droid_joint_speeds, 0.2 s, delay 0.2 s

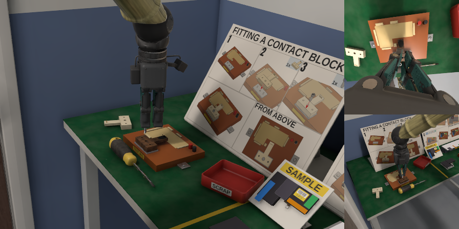R joints 151 3 12 100 -11 -52 58, 744 -145 92, 1 0 -100, -67 -74 0, 9. Torso joints 407. Base. Camera 48 -749 529, 72 56 -42, 63 -78 4

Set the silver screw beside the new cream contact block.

[-0.24, -0.44, 0.01, -0.49, 0.39, -0.16, 0.83, 1.00, 0.000, 0.000, 0.000, 0.00]
